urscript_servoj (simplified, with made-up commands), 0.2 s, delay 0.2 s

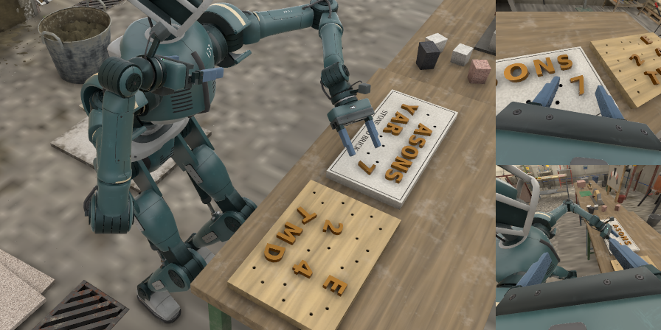R joints 78 44 -4 114 -50 93 -5, 279 -164 375, 2 93 -38, 99 3 13, 110. L joints 91 63 -96 118 -129 39 46, 546 177 52, 73 -39 -56, -48 -88 -1, 68. Torso joints 300. Base. Camera 947 -882 1020, -43 58 -69, 80 60 1
right: servoj([1.3579, 0.7601, -0.0716, 1.9856, -0.8683, 1.6266, -0.0882])
right: rq_move(0)
left: servoj([1.5875, 1.0928, -1.6729, 2.0667, -2.2544, 0.6829, 0.8052])
left: rq_move(97)
set_torso([0.300])
set_base([0.000, 0.000, 0.0000])

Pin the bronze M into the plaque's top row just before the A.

right: servoj([1.3438, 0.7634, -0.0656, 1.9943, -0.8676, 1.6238, -0.0922])
left: servoj([1.5263, 0.7286, -1.6156, 2.0779, -2.5671, 1.0986, 1.2883])
set_torso([0.303])
